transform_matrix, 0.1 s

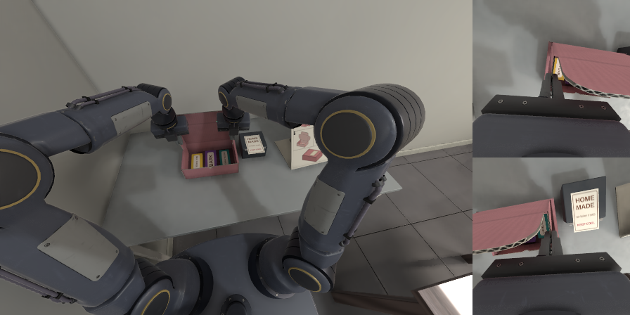R 500 -82 176, 25 -1 -97, -10 -99 -2, 2. L 509 130 177, 25 -1 -97, 3 -100 2, 2. Base. Camera 47 -13 623, 61 -11 -79, -18 -98 0
right matrix: 0.963 -0.105 0.249 0.500 -0.106 -0.994 -0.009 -0.082 0.249 -0.018 -0.968 0.176; gripper: 0.002
left matrix: 0.968 0.025 0.249 0.509 0.028 -1.000 -0.009 0.130 0.249 0.016 -0.968 0.177; gripper: 0.002
base: 0.000 0.000 0.000

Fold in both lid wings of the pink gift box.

right matrix: 0.934 -0.102 0.342 0.490 -0.106 -0.994 -0.009 -0.081 0.341 -0.028 -0.940 0.167; gripper: 0.000
left matrix: 0.940 0.023 0.340 0.500 0.031 -0.999 -0.018 0.130 0.340 0.027 -0.940 0.168; gripper: 0.015
